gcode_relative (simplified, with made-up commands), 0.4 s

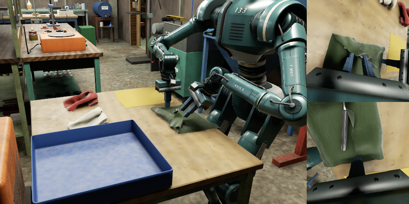R 326 -127 24, 0 0 -100, 100 1 0, 0. L 329 44 58, 44 -40 -81, -7 -91 41, 26. Base. Camera 873 958 518, -37 -85 -37, -92 40 2

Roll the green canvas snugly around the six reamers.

T2 G91 G1 X7.3 Y3.6 Z15.4 A6.1 B4.4 C-10.2 S26.2
